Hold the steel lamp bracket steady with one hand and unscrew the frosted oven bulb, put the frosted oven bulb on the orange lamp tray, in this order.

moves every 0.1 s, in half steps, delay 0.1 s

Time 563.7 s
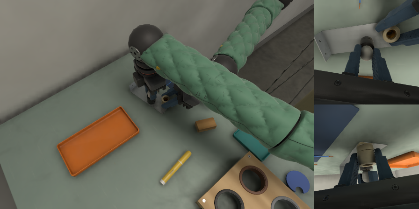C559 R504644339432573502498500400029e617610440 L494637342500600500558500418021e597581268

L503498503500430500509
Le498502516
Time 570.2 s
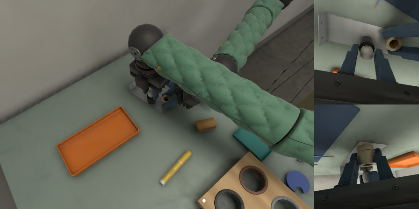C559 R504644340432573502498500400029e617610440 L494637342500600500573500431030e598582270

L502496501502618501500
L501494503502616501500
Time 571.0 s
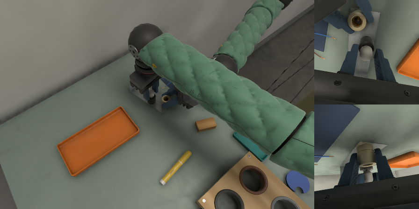C559 R504644340432573502498500400029e617610440 L494637342500600500425500434030e587565259

L502496501500618500500
L502494501500618500500
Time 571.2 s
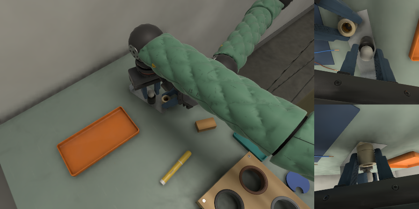C559 R504644340432573502498500400029e617610440 L494637342500600501405500470030e585561257

L503496503500618500500
L501496503500616500500
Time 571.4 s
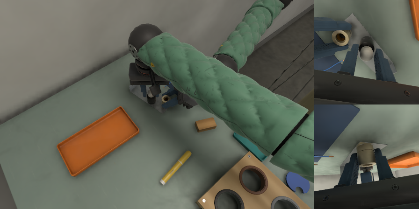C559 R504644340432573502498500400029e617610440 L494637342500600500401500512030e583557256

L501496503500618500500e474466505
L502498501502616501500
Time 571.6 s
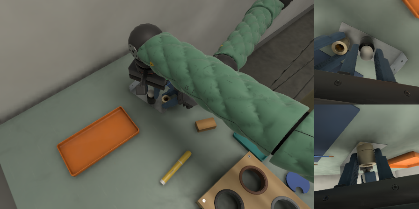C559 R504644340432573502498500400029e617610440 L494637342500600500414500551030e581554255

L501496503502616501500
L504496501500618500500
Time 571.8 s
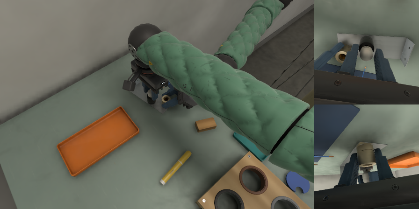C559 R504644340432573502498500400029e617610440 L494637342500600500441500581030e579550254

L501496503499618502500
L502496501500608500500e481474510
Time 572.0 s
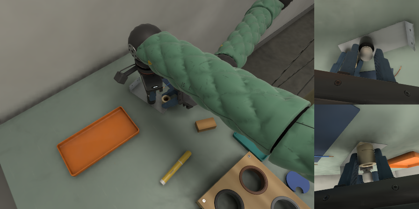C559 R504644340432573502498500400029e617610441 L494637342500600500480500598030e578547254

L501496503500572500500
L502496501500528500500
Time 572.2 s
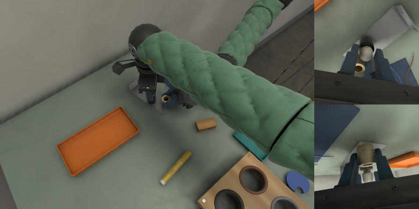C559 R504644340432573502498500400029e617610440 L494637342500600500520500598030e576544253

hold
L502496501500500500485
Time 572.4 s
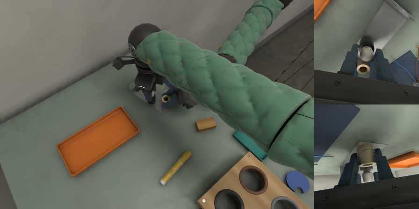C559 R504644340432573502498500400029e617610440 L494637342500600500532500595030e576543253

R502498501
hold
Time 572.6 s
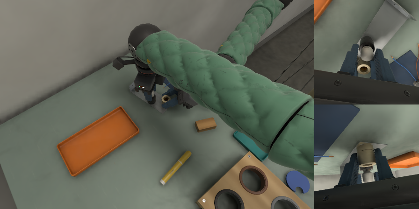C559 R504644340432573502498500400029e617610440 L494637342500600500532500595029e576543253

hold
L501498503500492500500
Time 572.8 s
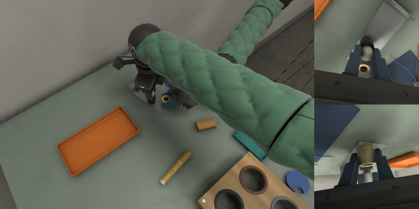C559 R504644339432573502498500400029e617610440 L494637342500600500532500595021e576543253

L501496503500452500500
L501496503500410500500
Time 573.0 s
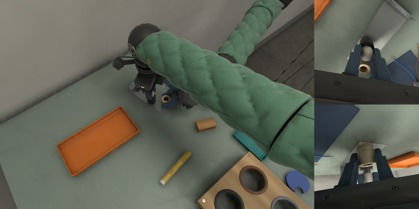C559 R504644339432573502498500400029e617610440 L494637342501600500530500595021e576543253

L501496503500388500500e510530513
L503496503500384500500
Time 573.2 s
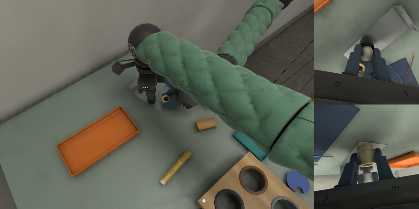C559 R504644339432573502498500400029e617610440 L494637342501600500501500600021e577545254

L503496503500384500500
L503496503500382500500
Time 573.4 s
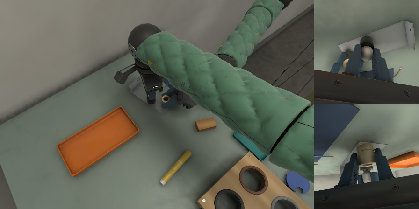C559 R504644339432573502498500400029e617610440 L494637342500600500461500592021e578548254

L503496503500382500500e512534520
L503496503500384500500
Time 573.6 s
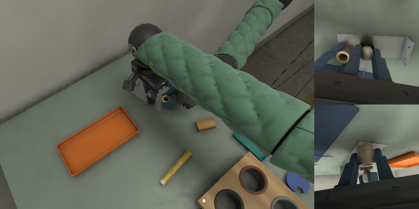C559 R504644339432573502497500400029e617610440 L494637342500600500427500568021e580552254

L501496503501382498500
L501496503501380498500
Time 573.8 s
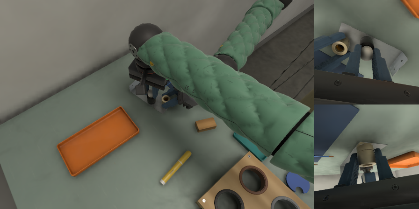C559 R504644339432573502497500400029e617610440 L494637342500600500406500533021e582555255

L501496503500382500500e512534524
L501496503498384499500
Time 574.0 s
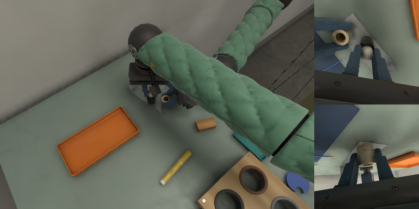C559 R504644339432573502498500400029e617610440 L494637342500600501400500491021e584559256

L501496503500382500500
L501496503500382500500
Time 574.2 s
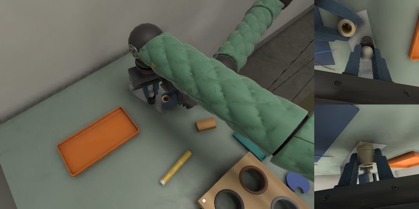C559 R504644339432573502498500400029e617610440 L494636342500600500412500452021e586562257

L501496503500382500500e514538529
L501496503500382500500
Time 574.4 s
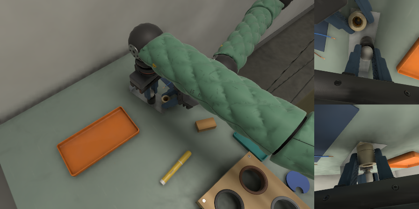C559 R504644339432573502498500400029e617610440 L494636342500600500439500420021e589566259

L501496503500382500500
L501496503500380500500
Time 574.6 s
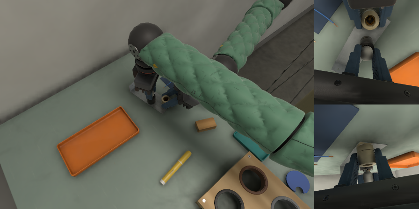C559 R504644339432573502498500400029e617610440 L494636342500600500477500403021e591570261

L501496503500384500500e517538539
L501496503500384500500
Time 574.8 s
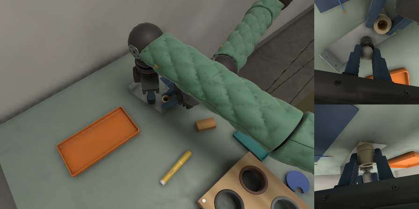C559 R504644339432573502498500400029e617610440 L494636342501600500520500402021e593575264

L501496503500382500500
L501496503500390500510
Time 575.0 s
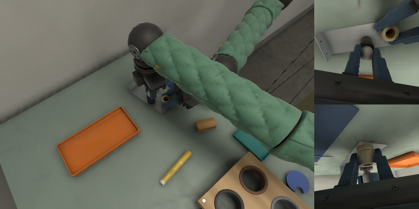C559 R504644339432573502498500400029e617610440 L494636342501600500557500418021e596579267

L501498503499432502509e507520531
L501498503499474502500
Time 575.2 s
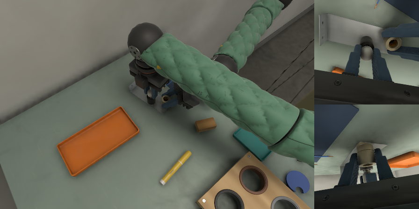C559 R504644339432573502498500400030e617610440 L494636342501600500585499447021e599584272

hold
L503498503500508500500
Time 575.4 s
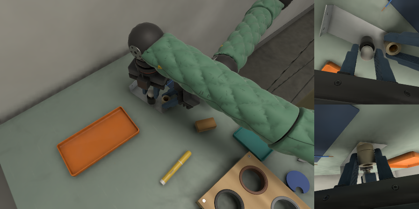C559 R505644339432573502498500400029e617610440 L494636342500600500591500458030e599584272

L503496503500546500500
L502496501500588500500
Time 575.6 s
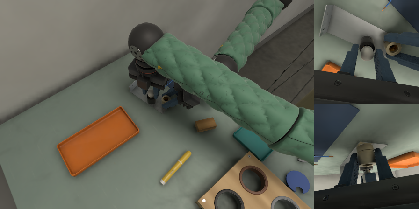C559 R505644339432573502498500400029e617610440 L494636342500600500590500456030e599584272

L502496501500614500500
L502496501500618500500e464452473
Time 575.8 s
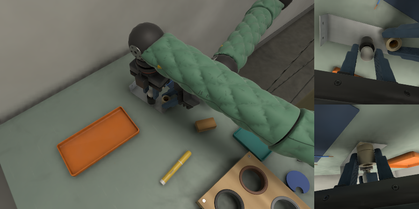C559 R505644339432573502498500400029e617610440 L494636342500600500573500432030e597582269

L501496503502618501500
R501498503 L502496501502618501500
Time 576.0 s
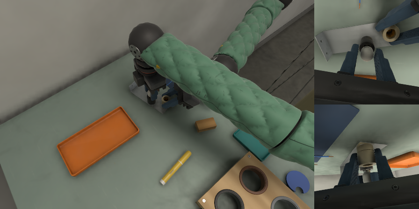C559 R505644339432573502498500400029e617610440 L494636342500600500540500408030e595577266

L504498501500616500500
L501494503500618500500e466454489
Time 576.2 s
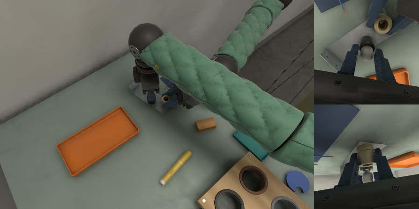C559 R505644339432573502498500400029e617610440 L494637342500600501499501400030e592573262

L501496503500616500500
L501496503500618500500
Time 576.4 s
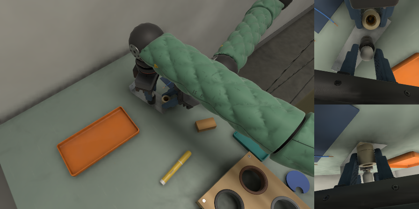C559 R505644339432573502498500400029e617610440 L494636342500600500450500414030e588566259

L503498503500620500500
L502494501500616500500
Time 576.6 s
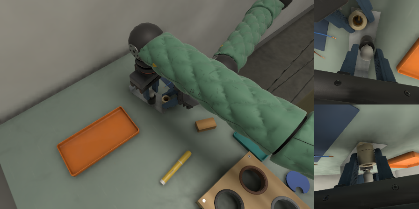C559 R505644339432573502498500400029e617610440 L494637342500600500425500434030e587564258

L502496501500614500500e471460497
L502496501500618500500
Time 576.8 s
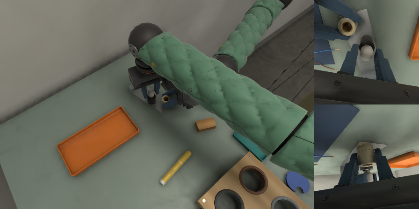C559 R505644339432573502498500400029e617610440 L494636342500600500405500470030e585561257

L501496503500618500500
L503496503500618500500
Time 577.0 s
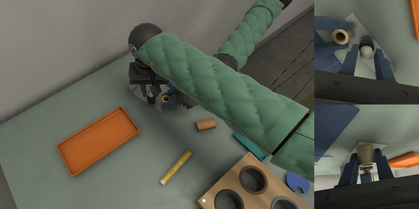C559 R505644339432573502498500400029e617610440 L494636342500600500401500511030e583556255

L501496503500616500500
L502496501502616501500
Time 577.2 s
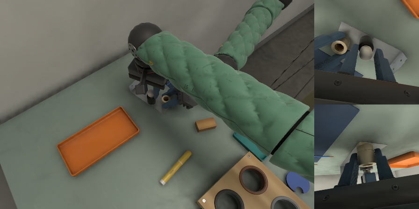C559 R505644339432573502498500400029e617610440 L494636342500600500414500551030e581553255

L502496501502616501500e478470506
L504496501500618500500
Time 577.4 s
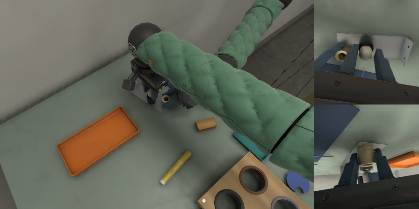C559 R505644339432573502498500400029e617610440 L494636342500600500441500581030e579550254

L501496503500616500500
L501496503500610500500
